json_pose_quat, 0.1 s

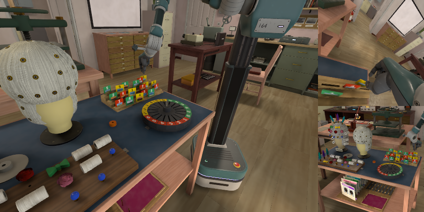R 3 -613 120, -7 -6 -100, -81 -58 10, 5, tips 15 32 124, 16 62 125, 6 43 74, -10 40 66, -22 39 59. Base. Camera 943 -396 414, -86 -9 -50, -13 99 4
{"arm": {"position": [0.003, -0.613, 0.120], "rotation": [0.046, 0.887, -0.458, -0.018], "gripper": 0.005, "thumb": [0.015, 0.032, 0.124], "index": [0.016, 0.062, 0.125], "middle": [0.006, 0.043, 0.074], "ring": [-0.010, 0.040, 0.066], "little": [-0.022, 0.039, 0.059]}, "base": [0.000, 0.000, 0.000]}

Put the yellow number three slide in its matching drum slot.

{"arm": {"position": [0.001, -0.613, 0.108], "rotation": [0.045, 0.885, -0.462, -0.018], "ring": [-0.009, 0.040, 0.066], "little": [-0.021, 0.039, 0.059]}}
